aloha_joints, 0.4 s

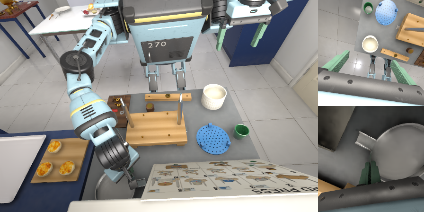R joints 118 19 -112 51 -77 71 -15, 661 -210 751, -1 0 -100, 72 -70 -1, 3. L joints 155 52 -90 122 -58 100 -107, 375 214 1073, 0 0 -100, 0 -100 0, 110. Torso joints 350. Base. Camera 829 -61 1340, -63 -2 -77, 7 99 -8
[2.704, 0.900, -1.578, 2.129, -1.010, 1.752, -1.861, 1.00, 2.064, 0.328, -1.957, 0.890, -1.338, 1.242, -0.270, 0.03, 0.350, 0.000, 0.000, 0.000]

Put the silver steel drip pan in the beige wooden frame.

[2.704, 0.901, -1.577, 2.130, -1.009, 1.752, -1.860, 1.00, 2.089, 0.347, -1.957, 0.932, -1.340, 1.252, -0.249, 0.00, 0.350, 0.000, 0.000, 0.000]
